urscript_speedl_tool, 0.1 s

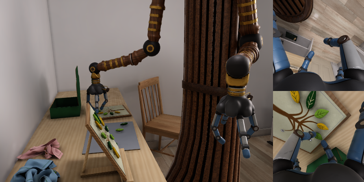R -292 493 1583, 0 100 0, -99 0 -14, 31, tips 0 -25 179, 146 0 158, 0 26 179, -146 0 158. L 356 401 824, 0 100 0, 99 0 -10, 56, tips 0 38 179, 146 0 157, 0 -38 179, -146 0 158. Base. Camera 545, -1 23 97, 100 3 0

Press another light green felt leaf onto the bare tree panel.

speedl(in_tool([0.000, 0.000, 0.000, 0.00, 0.00, 0.00]), a=5) # right
rq_move(228) # right
set_thumb([0.000, 0.035, 0.001]) # right
set_index([0.000, 0.000, 0.000]) # right
set_middle([0.000, -0.018, 0.001]) # right
set_ring([0.000, 0.000, 0.000]) # right
speedl(in_tool([0.000, 0.000, 0.000, 0.00, 0.00, 0.00]), a=5) # left
rq_move(183) # left
set_thumb([0.000, 0.000, 0.000]) # left
set_index([0.000, 0.000, 0.000]) # left
set_middle([0.000, 0.000, 0.000]) # left
set_ring([0.000, 0.000, 0.000]) # left
set_base([0.000, 0.000, 0.00])
